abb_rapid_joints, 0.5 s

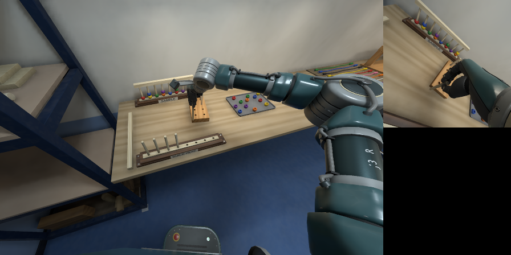R joints 98 28 -96 96 66 -64 55, 611 20 1033, 2 -2 -100, 94 34 1, 2, tips 15 38 124, 24 53 126, 6 55 125, -10 41 60, -21 41 54. Torso joints 701. Base. Camera 132 1 1419, 65 3 -76, 5 -100 0
MoveAbsJ [98.1,28.4,-96.1,95.8,65.9,-63.8,54.9], vmax, fine, tool0;
g_MoveTo 1.6;
Set_thumb [15.2,37.6,123.7];
Set_index [23.6,53.0,125.6];
Set_middle [6.5,55.4,125.3];
Set_ring [-9.7,41.3,59.5];
Set_little [-21.3,40.7,54.0];
Set_torso [701.2];
Set_base [0.0,0.0,0.0];

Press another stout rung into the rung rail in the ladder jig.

MoveAbsJ [100.9,34.0,-97.1,121.3,61.0,-72.7,73.8], vmax, fine, tool0;
g_MoveTo 0.0;
Set_thumb [15.2,42.4,122.2];
Set_index [22.9,50.4,124.7];
Set_middle [6.3,53.4,124.6];
Set_ring [-10.5,41.3,58.7];
Set_little [-21.1,40.6,53.9];
Set_base [0.0,0.1,0.0];
